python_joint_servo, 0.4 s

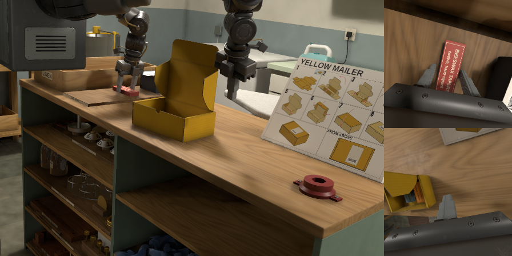R joints 107 45 -114 112 -56 1 -33, 541 -252 173, 22 25 -94, 18 -96 -22, 0. L joints 92 32 -128 63 -67 6 39, 597 463 33, -3 26 -97, 100 9 -1, 57. Torso joints 803. Base. Camera -338 -1216 454, 59 76 -29, 80 -59 8
right.servo_j([1.865, 0.793, -1.986, 1.951, -0.979, 0.018, -0.572])
right.gripper.move(0.000)
left.servo_j([1.601, 0.560, -2.232, 1.096, -1.167, 0.104, 0.674])
left.gripper.move(0.057)
torso.move(0.803)
base.move(0.000, 0.000, 0.000)

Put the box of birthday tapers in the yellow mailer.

left.servo_j([1.600, 0.557, -2.232, 1.093, -1.167, 0.106, 0.674])
left.gripper.move(0.051)
